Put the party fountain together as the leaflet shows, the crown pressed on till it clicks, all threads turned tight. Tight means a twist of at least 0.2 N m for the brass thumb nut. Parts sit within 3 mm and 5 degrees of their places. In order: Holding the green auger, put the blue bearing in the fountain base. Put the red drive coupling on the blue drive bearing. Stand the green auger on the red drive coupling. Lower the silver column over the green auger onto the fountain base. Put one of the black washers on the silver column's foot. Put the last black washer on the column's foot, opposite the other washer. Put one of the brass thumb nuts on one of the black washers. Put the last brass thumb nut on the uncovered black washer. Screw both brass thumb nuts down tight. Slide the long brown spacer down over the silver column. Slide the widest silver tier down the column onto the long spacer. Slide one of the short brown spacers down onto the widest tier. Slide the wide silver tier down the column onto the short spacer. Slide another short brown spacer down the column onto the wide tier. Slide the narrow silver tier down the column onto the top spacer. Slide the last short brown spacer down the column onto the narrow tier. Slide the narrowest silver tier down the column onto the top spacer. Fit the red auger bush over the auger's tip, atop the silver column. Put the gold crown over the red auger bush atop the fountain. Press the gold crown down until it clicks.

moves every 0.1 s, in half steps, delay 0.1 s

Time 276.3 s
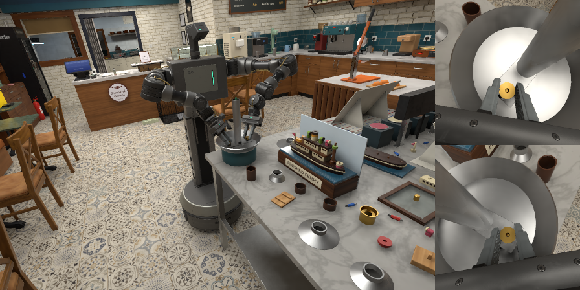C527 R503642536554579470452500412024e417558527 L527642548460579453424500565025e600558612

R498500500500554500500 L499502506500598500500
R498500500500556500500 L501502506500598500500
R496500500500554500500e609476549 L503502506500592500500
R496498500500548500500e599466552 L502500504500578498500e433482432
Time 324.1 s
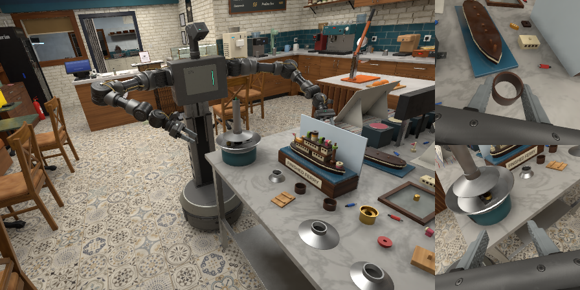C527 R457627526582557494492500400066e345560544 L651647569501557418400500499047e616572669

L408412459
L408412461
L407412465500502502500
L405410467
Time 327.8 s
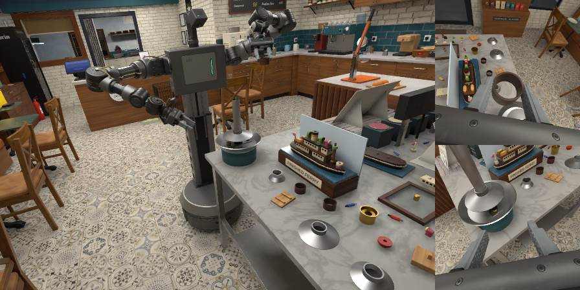C527 R457610526582557494492500400066e345542544 L550538540500557418400500500047e599499633

hold
hold
B500500499
B498500494
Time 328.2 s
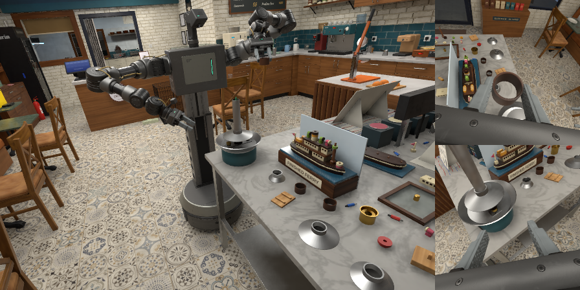C527 R457610526582557494492500400066e345543544 L550538540500558418400500500047e599499633

B495500485
B492500474
B489500464
R494498503 L494496501 B486501455
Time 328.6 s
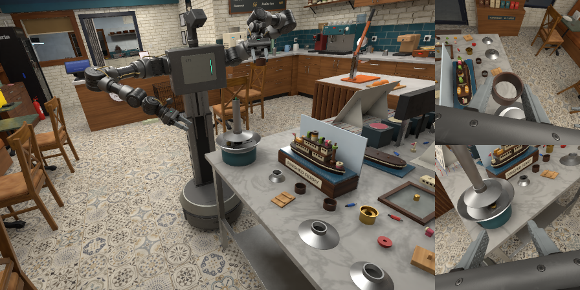C527 R450610528581557490487500401066e340543550 L544538537496558418400500505047e597500629

R496500502500502500500 B483501447
R496500502 L496498500 B481501439
B479501434
B477502427
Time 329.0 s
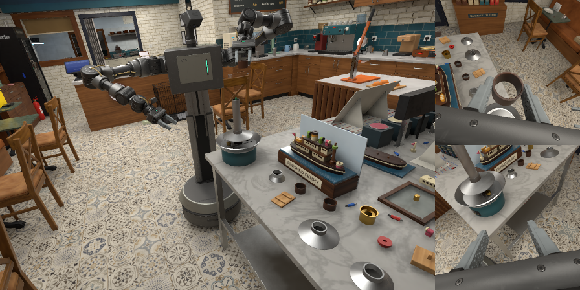C527 R426610538578557476470501404066e323543575 L520538531483558420402500521047e589499614

B475502423
B474502419
R498498502 L498498502 B474502418
B473502415
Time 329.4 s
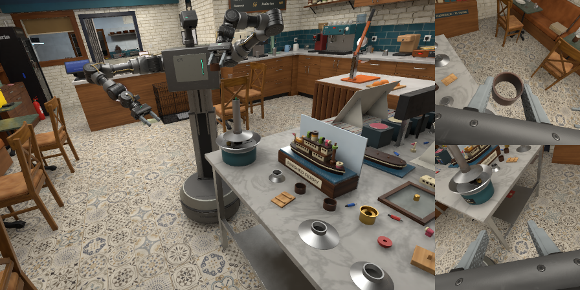C527 R397610558571557459450501414066e304543616 L486538530465558426409500543047e573499595

B473502417
B474502419
B476502422
B477502426
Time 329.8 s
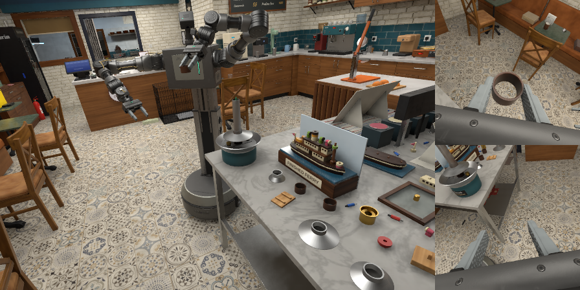C527 R371610586559557443430500428066e296543665 L451538537448558437422500563047e551499579

R502500498 B478502433
B480501439
L504500500 B483501446
B486501455
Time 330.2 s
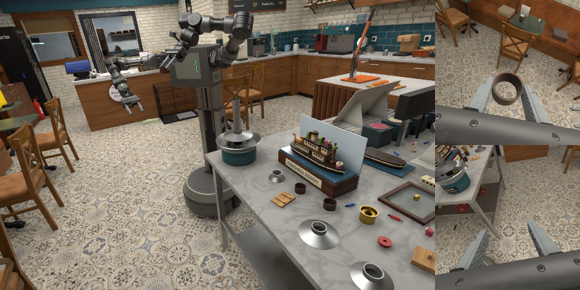C527 R356610612547557433418500443066e298543706 L426538549437558448436500577047e530499571

B488501463
R501500496 L501502496 B491501472
B495501482
R503500496 L506500497
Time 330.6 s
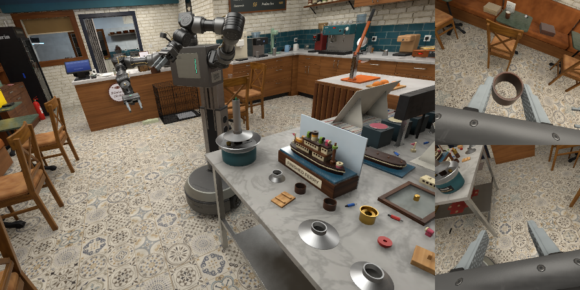C527 R351610627540557428412500452066e303543728 L414538557432557454444500583047e519499568

B505501498
B514501499
B524500497
B534500495
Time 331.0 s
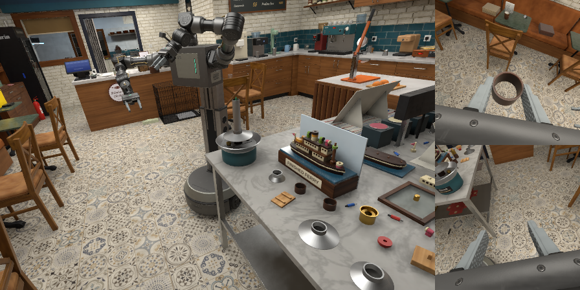C527 R350609624540557428412500452066e302543728 L413537554432557454444500583047e517499566

B543500494
B551500495
B558500494
L500502496 B563500494
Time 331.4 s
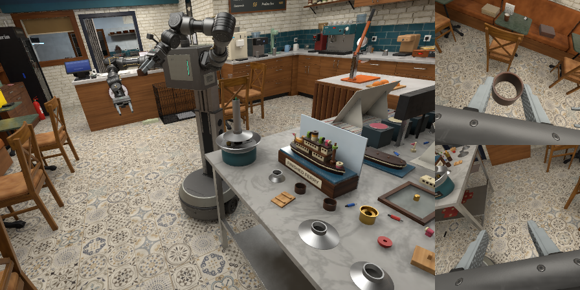C527 R337610610539557428412500453066e292543715 L400538539432557455445500584047e506499552

B567500494
B570499494
B571499493
B571499495
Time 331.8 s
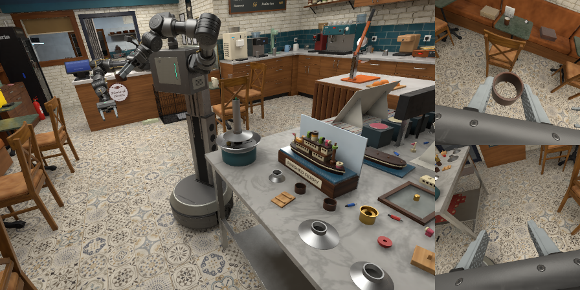C527 R319610588538557427411500454066e276543695 L381538517431557456446500584047e488500529

B568499497
L502498502 B565499496
B559499497
B553500498
